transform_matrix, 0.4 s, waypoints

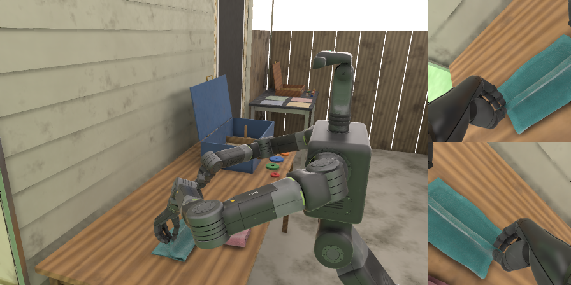R 517 -69 860, -21 -2 -98, 97 8 -21, 2, tips 16 40 123, 21 58 124, 4 57 124, -13 54 122, -28 56 109. L 519 153 860, -21 2 -98, -98 7 21, 2, tips 16 -41 122, 21 -58 125, 4 -58 125, -13 -55 121, -28 -56 109. Base. Camera 15 1083 1572, 33 -89 -31, -94 -35 1
right matrix: -0.077 0.974 -0.212 0.517 0.997 0.075 -0.018 -0.069 -0.001 -0.213 -0.977 0.860; gripper: 0.002; thumb: 0.016 0.040 0.123; index: 0.021 0.058 0.124; middle: 0.004 0.057 0.124; ring: -0.013 0.054 0.122; little: -0.028 0.056 0.109
left matrix: -0.071 -0.975 -0.209 0.519 -0.998 0.069 0.017 0.153 -0.002 0.209 -0.978 0.860; gripper: 0.002; thumb: 0.016 -0.041 0.122; index: 0.021 -0.058 0.125; middle: 0.004 -0.058 0.125; ring: -0.013 -0.055 0.121; little: -0.028 -0.056 0.109
base: 0.000 0.000 0.000

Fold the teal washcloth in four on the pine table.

right matrix: -0.077 0.951 -0.300 0.551 0.997 0.074 -0.022 -0.069 0.001 -0.301 -0.954 0.831; gripper: 0.000; thumb: 0.017 0.047 0.120; index: 0.021 0.052 0.123; middle: 0.004 0.056 0.124
left matrix: -0.067 -0.951 -0.301 0.553 -0.998 0.062 0.026 0.155 -0.006 0.302 -0.953 0.831; gripper: 0.000; thumb: 0.016 -0.047 0.120; index: 0.021 -0.053 0.123; middle: 0.004 -0.057 0.123
